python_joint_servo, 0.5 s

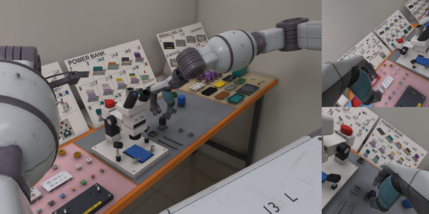R joints 105 39 -90 108 41 -73 76, 764 -64 77, 0 0 -100, 100 0 0, 38, tips 21 29 153, 30 87 155, 6 87 155. L joints 97 75 -64 107 79 -60 12, 726 419 225, 0 0 -100, -94 33 0, 42, tips 21 -27 153, 30 -89 155, 6 -89 154. Torso joints 407. Base. Camera 129 645 608, 59 -66 -47, -75 -66 -2
right.servo_j([1.839, 0.681, -1.576, 1.877, 0.713, -1.273, 1.330])
right.gripper.move(0.038)
right.move_thumb(0.021, 0.029, 0.153)
right.move_index(0.030, 0.087, 0.155)
right.move_middle(0.006, 0.087, 0.155)
left.servo_j([1.698, 1.314, -1.112, 1.864, 1.372, -1.044, 0.215])
left.gripper.move(0.042)
left.move_thumb(0.021, -0.027, 0.153)
left.move_index(0.030, -0.089, 0.155)
left.move_middle(0.006, -0.089, 0.154)
torso.move(0.407)
base.move(0.000, 0.000, 0.000)

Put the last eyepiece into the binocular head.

right.servo_j([1.806, 0.673, -1.598, 1.854, 0.671, -1.241, 1.348])
right.move_thumb(0.022, 0.028, 0.153)
right.move_index(0.030, 0.086, 0.154)
left.servo_j([1.698, 1.314, -1.112, 1.865, 1.372, -1.045, 0.215])
